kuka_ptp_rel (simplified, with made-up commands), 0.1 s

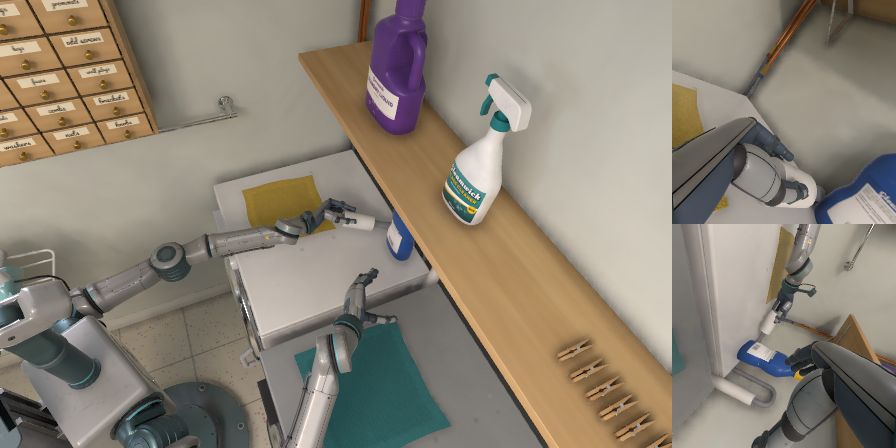R joints 127 81 84 101 -75 -54 -51, 617 -381 194, 84 -40 -37, 43 90 -1, 93, tips 15 -10 122, 22 104 119, 4 105 123, -13 106 119, -28 102 98. L joints 92 -6 90 29 -142 -27 151, 847 -105 72, 60 -77 -20, -79 -62 1, 34, tips 20 -18 127, 23 -63 123, 4 -69 125, -15 -67 123, -29 -50 106. Torso joints 569. Camera 200 -546 1056, 47 37 -80, 66 -75 5

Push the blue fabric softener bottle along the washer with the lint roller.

L: PTP_REL {A1 -0.04, A2 0.19, A3 -0.01, A4 0.33, A5 -0.21, A6 -0.12, A7 0.29}
L: GRIP(18.7)
